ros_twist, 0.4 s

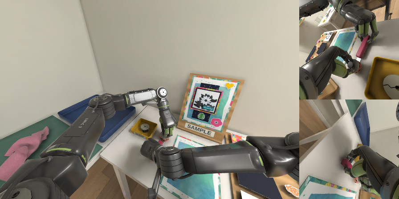R 356 161 21, 49 -3 -87, 6 100 0, 20, tips 15 29 124, 24 64 125, 6 64 125, -10 43 56, -22 42 51. L 483 149 47, 1 -2 -100, 66 75 -1, 18, tips 15 -29 124, 24 -61 126, 6 -62 125, -10 -42 56, -22 -42 51. Base. Camera 103 44 494, 76 40 -51, 47 -88 0

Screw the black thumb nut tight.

right_twist: {linear: {x: 0.000, y: 0.000, z: 0.000}, angular: {x: 0.00, y: 0.00, z: 0.00}}
right_gripper: {position: 0.006}
right_thumb: {thumb_x: 0.000, thumb_y: 0.000, thumb_z: 0.000}
right_index: {index_x: 0.000, index_y: 0.000, index_z: 0.000}
right_middle: {middle_x: 0.000, middle_y: 0.000, middle_z: 0.000}
right_ring: {ring_x: 0.000, ring_y: 0.000, ring_z: 0.000}
right_little: {little_x: 0.000, little_y: 0.000, little_z: 0.000}
left_twist: {linear: {x: 0.000, y: -0.003, z: 0.000}, angular: {x: 0.01, y: 0.00, z: -1.80}}
left_gripper: {position: 0.003}
left_thumb: {thumb_x: 0.000, thumb_y: 0.000, thumb_z: 0.000}
left_index: {index_x: 0.000, index_y: 0.000, index_z: 0.000}
left_middle: {middle_x: 0.000, middle_y: 0.000, middle_z: 0.000}
left_ring: {ring_x: 0.000, ring_y: 0.000, ring_z: 0.000}
left_little: {little_x: 0.000, little_y: 0.000, little_z: 0.000}
cmd_vel: {linear: {x: 0.000, y: 0.000}, angular: {z: 0.000}}
